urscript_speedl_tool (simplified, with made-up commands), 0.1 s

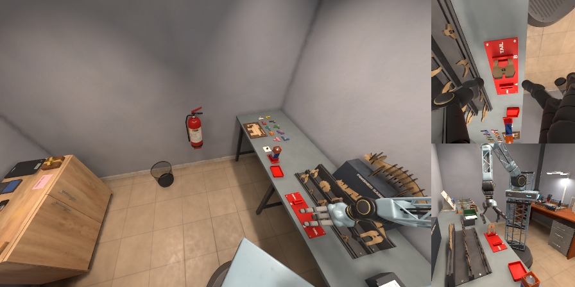R 589 834 265, -5 97 23, -100 -4 -4, 81, tips 0 -53 175, 30 124 157, 0 51 178, -30 124 157. Base. Camera 978, 0 71 70, 100 0 0

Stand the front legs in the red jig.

speedl(in_tool([0.007, -0.152, -0.133, 0.17, 0.03, 1.04]), a=5)
rq_move(120)
set_thumb([0.000, 0.000, 0.000])
set_index([0.000, 0.000, 0.000])
set_middle([0.000, 0.000, 0.000])
set_ring([0.000, 0.000, 0.000])
set_base([0.000, 0.000, 0.00])
